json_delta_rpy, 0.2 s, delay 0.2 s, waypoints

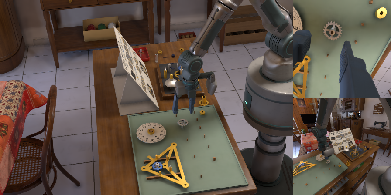R 463 245 118, -1 -1 -100, -99 -15 1, 55. Base. Camera 554 1607 1242, 5 -79 -61, -100 -3 -5

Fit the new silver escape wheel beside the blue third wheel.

{"arm": {"position": {"x": 0.3, "y": -0.4, "z": -12.5}, "rotation": {"roll": 0.3, "pitch": -0.1, "yaw": 0.2}}, "base": {"forward": 0.3, "left": 0.8, "turn_left": 0.0}}
